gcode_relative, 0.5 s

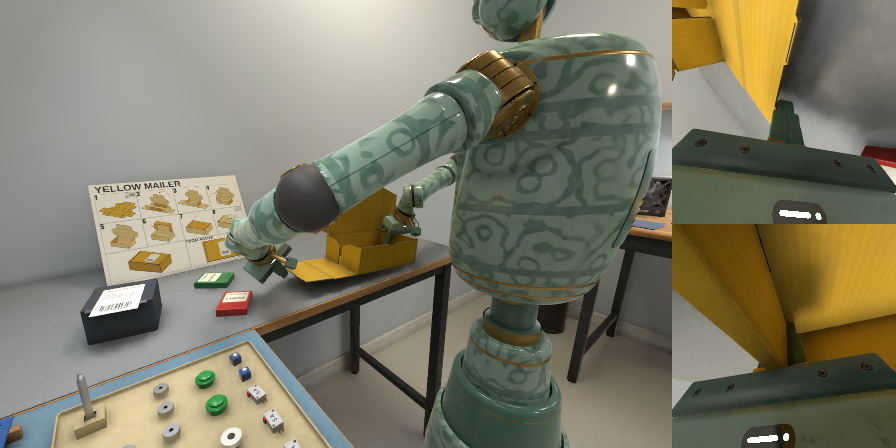R 418 -115 22, 44 0 -90, 23 97 11, 9. L 504 279 38, 28 -67 -69, 18 74 -65, 0. Base. Camera -108 780 374, 62 -74 -25, -77 -64 -1

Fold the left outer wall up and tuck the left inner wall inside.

T1 G91 G1 X-0.1 Y1.4 Z-0.8 A-2.7 B1.0 C0.3 S0.3
T2 G91 G1 X-5.9 Y-21.0 Z45.9 A1.7 B0.5 C-0.6 S0.0
